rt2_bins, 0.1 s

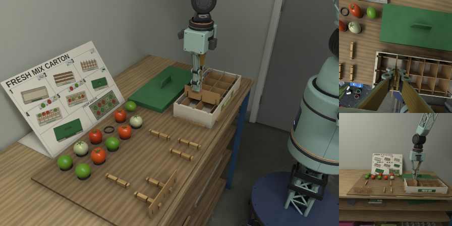R 537 263 134, 0 0 -100, 0 -100 0, 2. Base. Camera 161 1184 695, 39 -72 -58, -88 -48 1

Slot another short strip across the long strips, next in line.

0 128 128 122 128 128 128 255 128 128 128
